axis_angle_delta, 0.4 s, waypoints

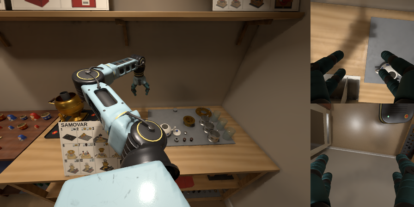R 329 -478 1206, 0 0 -100, 0 100 0, 112, tips 19 -66 131, 19 66 131, -19 66 131, -19 -66 131. L 103 737 1091, 2 16 -99, 100 -9 0, 62, tips 19 39 131, 19 -39 131, -19 -39 131, -19 39 131. Base. Head 78 36. Camera 70 86 1457, 17 79 -59, 98 -21 0

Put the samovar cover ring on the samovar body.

right position: 0.0 0.1 0.0; rotation: -0.35 -0.94 -0.06 0.1
left position: 0.0 0.1 -0.1; rotation: -0.78 -0.55 -0.29 0.1; gripper: 6.2; thumb: 0.0 0.0 0.0; index: 0.0 -0.1 0.0; middle: 0.0 0.0 0.0; ring: 0.0 0.0 0.0
base: 5.0 0.0 -1.4
